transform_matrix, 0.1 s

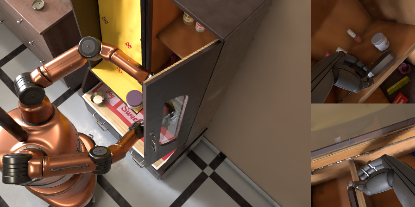R 678 121 917, 50 38 78, 85 -4 -52, 13, tips 12 27 104, 18 52 105, 3 52 105, -11 53 103. L 668 230 966, 9 -2 -100, -75 -66 -5, 16, tips 12 -25 104, 18 -54 106, 3 -54 104, -10 -49 102. Camera 537 -463 2425, 3 39 -92, 100 -1 3
right matrix: 0.169 0.852 0.496 0.678 -0.922 -0.041 0.384 0.121 0.348 -0.522 0.779 0.917; gripper: 0.013; thumb: 0.012 0.027 0.104; index: 0.018 0.052 0.105; middle: 0.003 0.052 0.105; ring: -0.011 0.053 0.103
left matrix: 0.658 -0.748 0.092 0.668 -0.749 -0.662 -0.023 0.230 0.078 -0.054 -0.996 0.966; gripper: 0.016; thumb: 0.012 -0.025 0.104; index: 0.018 -0.054 0.106; middle: 0.003 -0.054 0.104; ring: -0.010 -0.049 0.102

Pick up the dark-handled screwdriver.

right matrix: 0.169 0.852 0.496 0.678 -0.922 -0.041 0.384 0.121 0.348 -0.522 0.779 0.918; thumb: 0.012 0.026 0.105; middle: 0.003 0.052 0.106
left matrix: 0.658 -0.748 0.091 0.668 -0.749 -0.662 -0.022 0.230 0.077 -0.054 -0.996 0.966; gripper: 0.001; thumb: 0.013 -0.029 0.103; index: 0.018 -0.051 0.105; middle: 0.003 -0.052 0.104
